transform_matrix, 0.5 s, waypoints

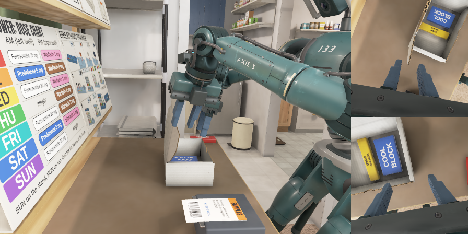R 427 -105 115, 20 -1 -98, -1 -100 0, 70. L 524 153 214, 21 -33 -92, -97 -19 -16, 31. Base. Camera 596 796 387, -8 -97 -24, -100 7 3
right matrix: 0.979 -0.012 0.202 0.427 -0.011 -1.000 -0.006 -0.105 0.202 0.004 -0.979 0.115; gripper: 0.070
left matrix: 0.121 -0.969 0.214 0.524 -0.926 -0.188 -0.327 0.153 0.357 -0.158 -0.921 0.214; gripper: 0.031
base: 0.000 0.000 0.000

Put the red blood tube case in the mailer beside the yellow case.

right matrix: 0.980 -0.030 0.195 0.384 -0.030 -1.000 -0.005 -0.259 0.195 -0.001 -0.981 0.098
left matrix: 0.122 -0.969 0.214 0.524 -0.927 -0.188 -0.326 0.153 0.356 -0.159 -0.921 0.214
